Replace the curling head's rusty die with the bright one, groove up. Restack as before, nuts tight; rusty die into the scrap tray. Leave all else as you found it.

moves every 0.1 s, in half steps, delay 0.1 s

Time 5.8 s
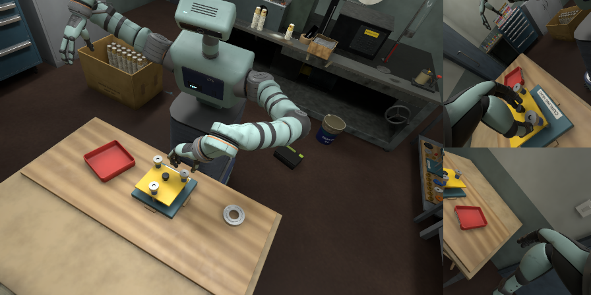C548 R404620438500600500463500407081t513490603i518589604m503590605e383613517 L496649360500600500593500463036t513485605i520437605m505436605e575622389

hold
L502496501
L502496501
hold
L502498501500506500500
L502500501500516500500e477518491
L500504502500526500500e468532487
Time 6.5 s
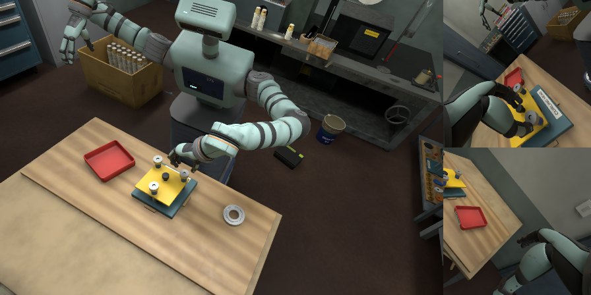C548 R404620438500600500464500407081t513490603i518589604m503590605e383613517 L496649360500600500592500460036t513485605i520437605m505436605e573624388

L500510502500532502500
L502516501500534500500e462530488
L502516501500532500500e461532491
L502520501500522500500e470534493
L503524503500510500500e485530495
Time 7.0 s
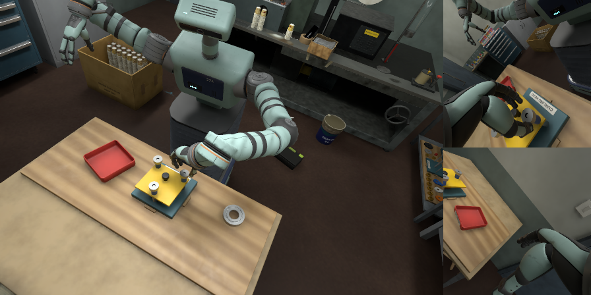C548 R404620438500600500464500407081t513490603i518589604m503590605e383613517 L496653359499600500577501436036t513485605i520437605m505436605e565632386

L503522503
hold
hold
L500498502
hold
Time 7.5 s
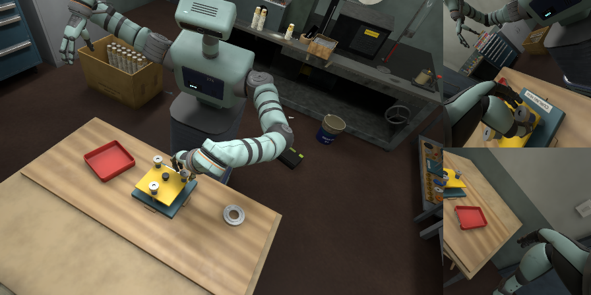C548 R404620438500600500463500407081t513490603i518589604m503590605e383613517 L496657360500600500575501434036t513485605i520437605m505436605e565634385

Lt500494500i500505500m500505500
hold
Lt500494500i500505500m500505500
Lt500495500i500505500m500505500
Lt500499500i500501500m500500501
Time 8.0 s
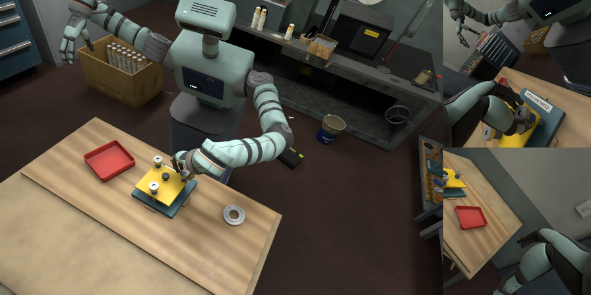C548 R404620438500600500464500407081t513490603i518589604m503590605e383613517 L496657360500600500575501434026t513480605i520441605m505441605e565635385

Lt500495498i499502499m500501499
Lt501490497i499504499m500503498
Lt501485495i499506498m500506497
L502496501500482500500t501486496i499506498
L502496501500450498500t501486496i499507498m500506498
L505496503498430500500t502486496
